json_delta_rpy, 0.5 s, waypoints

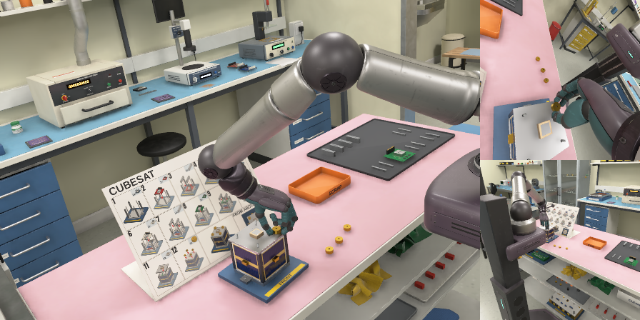R 466 241 987, 0 0 -100, -57 -82 0, 18, tips 15 31 125, 24 64 126, 6 63 125, -10 41 66, -21 39 60. Base. Camera -223 833 1585, 73 -55 -41, -64 -75 -14

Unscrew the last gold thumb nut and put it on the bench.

{"arm": {"position": {"x": -0.6, "y": 0.4, "z": 0.4}, "rotation": {"roll": -0.1, "pitch": 0.1, "yaw": 6.4}, "grip": 0.13, "thumb": {"thumb_x": 0.0, "thumb_y": 0.0, "thumb_z": -1.0}, "index": {"index_x": 0.0, "index_y": -1.0, "index_z": 0.0}, "middle": {"middle_x": 0.0, "middle_y": -9.5, "middle_z": -0.9}, "ring": {"ring_x": 0.0, "ring_y": 0.0, "ring_z": 0.1}, "little": {"little_x": -0.5, "little_y": 0.2, "little_z": 0.0}}, "base": {"forward": 0.0, "left": -0.1, "turn_left": 0.0}}
